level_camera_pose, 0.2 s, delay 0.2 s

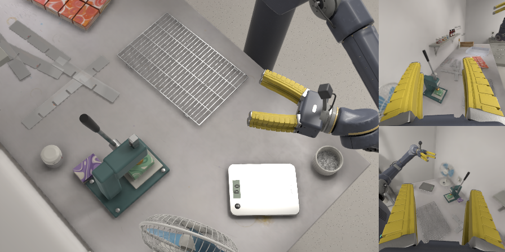R -44 840 1010, 21 28 -94, -97 -3 -23, 110. L 182 968 492, -95 1 32, 32 2 95, 88. Camera 1488, 3 92 40, 100 -3 0
R489710503521528406403497477110 L545742373405501532532502595088

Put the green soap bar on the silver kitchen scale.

L524755372405488530531495595088
